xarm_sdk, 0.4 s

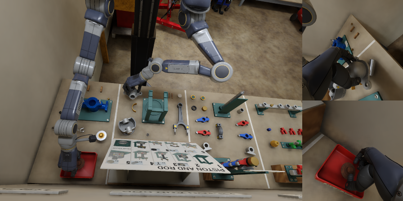R 719 -266 910, 0 0 -100, 100 0 0, 20, tips 17 23 107, 17 71 108, 6 44 74, -10 40 65, -21 39 58. L 303 -37 946, 25 0 -97, 0 100 0, 44, tips 16 -15 125, 24 -75 126, 6 -74 125, -10 -43 56, -22 -42 51. Base. Camera 783 -20 1765, -46 10 -88, -3 99 13
right.set_servo_cartesian([718.9, -266.2, 909.7, 179.9, 0.2, 90.2])
right.set_gripper_position(176)
right.move_thumb(17.0, 22.6, 106.6)
right.move_index(17.1, 71.2, 108.0)
right.move_middle(6.4, 43.7, 73.6)
right.move_ring(-9.9, 39.9, 64.9)
right.move_little(-21.2, 39.2, 57.9)
left.set_servo_cartesian([302.6, -37.5, 945.5, 179.9, 14.7, -179.9])
left.set_gripper_position(388)
left.move_thumb(15.6, -15.5, 124.5)
left.move_index(24.0, -74.9, 125.9)
left.move_middle(5.9, -73.7, 125.3)
left.move_ring(-10.0, -43.3, 55.7)
left.move_little(-21.9, -41.8, 50.6)
base.move(0.0, 0.0, 0.0)

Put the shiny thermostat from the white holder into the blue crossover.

right.set_servo_cartesian([670.7, -235.9, 944.5, 180.0, 0.2, 90.2])
right.set_gripper_position(174)
right.move_thumb(17.0, 22.7, 106.6)
right.move_index(17.1, 71.6, 108.2)
right.move_middle(6.4, 43.7, 74.0)
right.move_ring(-10.0, 39.9, 65.0)
right.move_little(-21.4, 39.2, 59.3)
left.set_servo_cartesian([302.4, -37.5, 946.1, 179.9, 14.8, -179.9])
left.set_gripper_position(259)
left.move_thumb(17.2, -45.3, 117.5)
left.move_index(22.0, -57.8, 122.4)
left.move_middle(6.3, -59.8, 121.2)
left.move_ring(-10.3, -42.7, 55.7)
left.move_little(-21.6, -41.8, 50.6)
base.move(0.0, 0.1, 0.0)
